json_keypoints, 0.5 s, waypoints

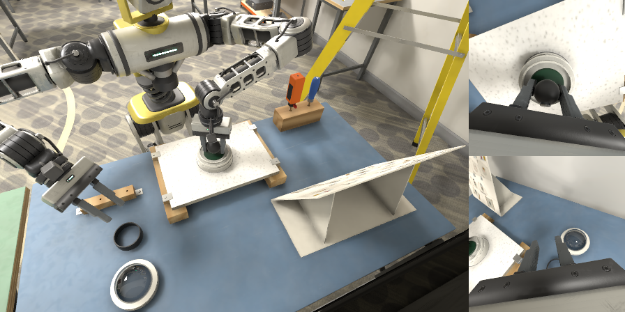R 451 -292 201, 62 44 -64, 58 -82 0, 33. L 335 28 109, 0 0 -100, -65 -76 0, 48. Base. Camera 814 -197 705, -54 34 -77, 53 85 1
{"right": {"points": [376.6, -345.1, 278.2, 436.2, -270.5, 200.9, 466.7, -313.4, 200.9]}, "left": {"points": [334.8, 27.8, 228.9, 313.4, 1.8, 108.8, 357.1, 53.5, 108.9]}, "base": [0.0, 0.0, 0.000]}

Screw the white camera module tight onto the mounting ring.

{"right": {"points": [376.6, -345.0, 278.2, 436.2, -270.3, 200.9, 466.7, -313.3, 200.9]}, "left": {"points": [334.8, 27.8, 228.9, 305.6, -7.4, 108.8, 364.9, 62.6, 108.9]}, "base": [-0.1, -0.1, 0.000]}
